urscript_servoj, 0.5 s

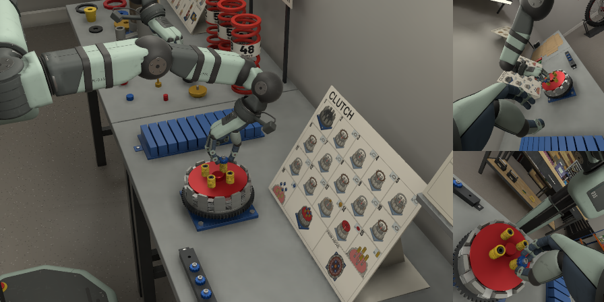R joints 96 -4 1 34 58 -104 140, 520 -217 120, 0 0 -100, -96 27 0, 18, tips 13 25 104, 21 56 106, 6 56 106, -8 36 47. L joints 139 28 30 117 -6 -11 -54, 458 31 252, -5 -26 -97, -51 84 -20, 29, tips 13 -18 105, 20 -60 105, 5 -60 106, -8 -34 55. Torso joints 699. Base. Camera 95 -1469 1054, 27 78 -57, 94 -33 -1
servoj([1.6806, -0.0781, 0.0158, 0.5954, 1.0139, -1.8080, 2.4348]) # right
rq_move(197) # right
set_thumb([0.013, 0.025, 0.104]) # right
set_index([0.021, 0.056, 0.106]) # right
set_middle([0.006, 0.056, 0.106]) # right
set_ring([-0.008, 0.036, 0.047]) # right
servoj([2.4281, 0.4904, 0.5219, 2.0377, -0.1012, -0.1952, -0.9412]) # left
rq_move(163) # left
set_thumb([0.013, -0.018, 0.105]) # left
set_index([0.020, -0.060, 0.105]) # left
set_middle([0.005, -0.060, 0.106]) # left
set_ring([-0.008, -0.034, 0.055]) # left
set_torso([0.699])
set_base([0.000, 0.000, 0.0000])

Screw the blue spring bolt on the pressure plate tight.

servoj([1.7859, -0.2017, -0.0809, 0.8057, 0.8497, -1.6481, 2.1768]) # right
rq_move(166) # right
set_thumb([0.013, 0.020, 0.104]) # right
set_index([0.020, 0.061, 0.105]) # right
set_middle([0.006, 0.061, 0.105]) # right
set_ring([-0.008, 0.035, 0.051]) # right
servoj([2.4299, 0.4917, 0.5213, 2.0402, -0.1010, -0.1945, -0.9416]) # left
set_base([0.000, 0.000, -0.0002])
